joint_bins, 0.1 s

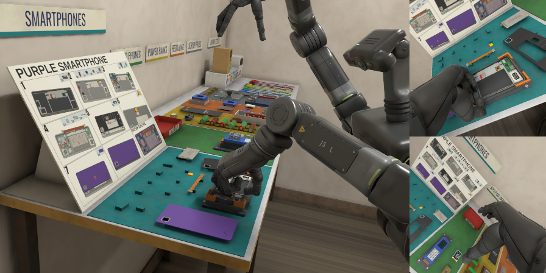R joints 160 23 -85 66 -82 105 -136, 529 -130 341, 0 0 -100, 100 0 0, 96, tips 15 -12 123, 21 106 124, 4 106 125, -13 107 122, -28 104 102. L joints 131 61 -93 116 91 -73 49, 518 202 19, -15 -13 -98, -97 21 12, 14, tips 17 -27 107, 17 -67 108, 7 -44 73, -10 -41 62, -21 -38 57. Torso joints 95. Base. Camera 601 900 386, 0 -95 -32, -100 -3 9

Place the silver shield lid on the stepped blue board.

128 128 128 128 128 128 128 255 128 128 128 128 128 128 128 128 128 128 128 128 128 128 128 128 128 128 128 128 128 127 38 128 128 128 128 128 128 128 128 128 128 128 128 128 128 128 128 128 128 128
